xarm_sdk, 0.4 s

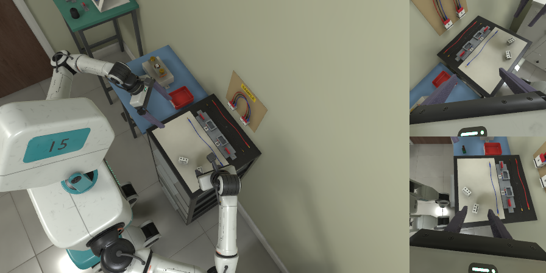R 450 -128 120, 10 48 -87, 98 -22 0, 62. L 441 175 140, 42 -39 -82, -68 -73 0, 128. Base. Camera 191 -350 1128, 30 31 -90, 83 -56 8
right.set_servo_cartesian([449.7, -128.2, 120.3, -179.8, -29.5, 77.4])
right.set_gripper_position(411)
left.set_servo_cartesian([441.4, 174.5, 140.3, -180.0, -35.1, -43.2])
left.set_gripper_position(850)
base.move(0.0, 0.0, 0.0)

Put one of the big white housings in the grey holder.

right.set_servo_cartesian([451.1, -121.0, 109.7, -180.1, -26.6, 94.6])
left.set_servo_cartesian([441.2, 174.4, 140.4, -180.0, -35.1, -43.2])
base.move(-0.1, 0.0, 0.0)
